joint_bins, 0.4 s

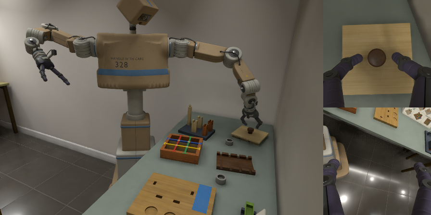R joints 67 131 -66 140 -35 37 137, 228 -367 382, 46 58 -67, 89 -33 32, 126, tips 0 -74 146, 0 74 147. L joints 76 73 -125 67 -63 -9 -47, 152 715 82, -34 37 -86, 73 68 0, 50, tips 0 34 146, 0 -33 146. Torso joints 616. Base. Camera 1258 63 596, -94 8 -33, 8 100 1

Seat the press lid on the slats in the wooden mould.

128 128 128 128 128 128 128 255 128 128 128 128 128 128 124 126 128 126 131 129 129 102 128 128 128 128 128 128 128 128 128 128
